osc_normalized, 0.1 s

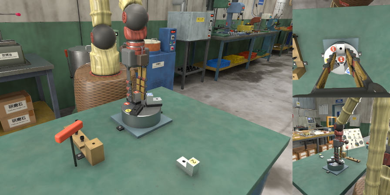R 439 73 98, 0 0 -100, -40 92 0, 37. Camera 1087 -90 388, -87 28 -41, 30 96 2

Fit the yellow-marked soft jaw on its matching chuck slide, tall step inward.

[-0.002, -0.001, 0.067, 0.003, -0.005, -0.049, 0.14]
